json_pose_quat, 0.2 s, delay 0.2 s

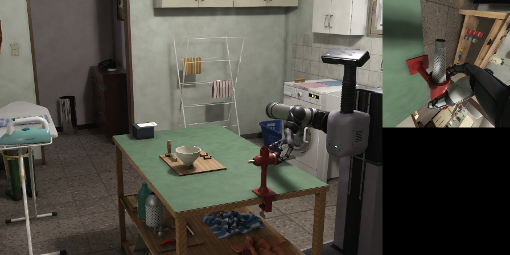R 555 101 172, 73 -35 -58, 9 90 -43, 75, tips 13 -3 105, 21 86 105, 6 83 106, -9 34 55. Base. Camera 1717 1601 784, -43 -86 -26, -89 45 -1
{"arm": {"position": [0.555, 0.101, 0.172], "rotation": [0.401, -0.050, 0.889, -0.217], "gripper": 0.075, "thumb": [0.013, -0.003, 0.105], "index": [0.021, 0.086, 0.105], "middle": [0.006, 0.083, 0.106], "ring": [-0.009, 0.034, 0.055]}, "base": [0.000, 0.000, 0.000]}

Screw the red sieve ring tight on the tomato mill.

{"arm": {"position": [0.553, 0.080, 0.201], "rotation": [0.402, -0.048, 0.888, -0.218], "gripper": 0.060, "thumb": [0.012, -0.004, 0.105], "index": [0.019, 0.078, 0.106], "middle": [0.006, 0.082, 0.106]}}
